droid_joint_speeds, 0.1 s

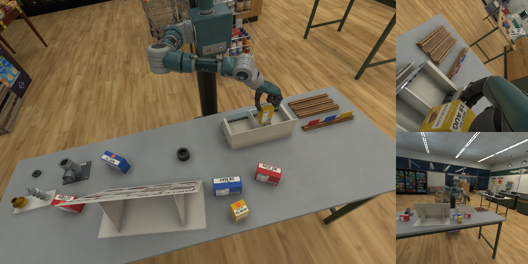R joints 102 21 -98 84 112 -50 -35, 575 110 1018, 20 0 -98, 1 100 1, 44, tips 15 16 124, 24 75 125, 6 75 125, -10 43 56, -22 42 51. Torso joints 655. Base. Camera 1091 -235 1603, -63 5 -78, 22 97 -11

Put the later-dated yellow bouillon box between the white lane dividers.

[-0.03, 0.01, -0.02, 0.04, -0.04, 0.04, 0.03, 0.69, 0.000, 0.000, 0.000, 0.000, 0.000, 0.000, 0.000, 0.000, 0.000, 0.000, 0.000, 0.000, 0.000, 0.000, 0.000, 0.000, 0.000, 0.000, 0.00]
